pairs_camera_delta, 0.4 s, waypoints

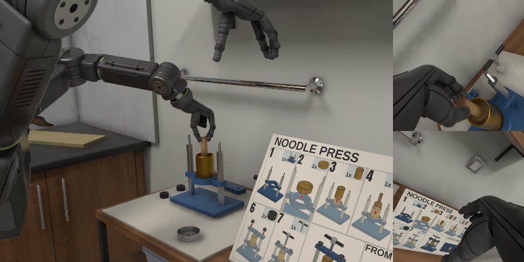R 84 -136 833, 4 98 22, 95 -11 28, 81, tips 13 -10 103, 18 89 104, 3 90 105, -11 90 102, -24 88 86. L 21 19 1309, 7 97 22, -88 17 -44, 10, tips 12 -26 104, 20 -48 105, 5 -49 105, -9 -36 47, -18 -35 43. Base. Camera 515, -4 -97 -22

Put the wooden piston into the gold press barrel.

L: position x=+2 y=+34 z=+7 grip=-10 thumb thumb_x=+1 thumb_y=-12 thumb_z=-4 index index_x=-2 index_y=+7 index_z=-3 middle middle_x=-1 middle_y=+7 middle_z=-3 ring ring_x=+0 ring_y=+0 ring_z=+0 little little_x=+0 little_y=+0 little_z=+0 | base forward=+0 left=+0 turn_left=+0.0
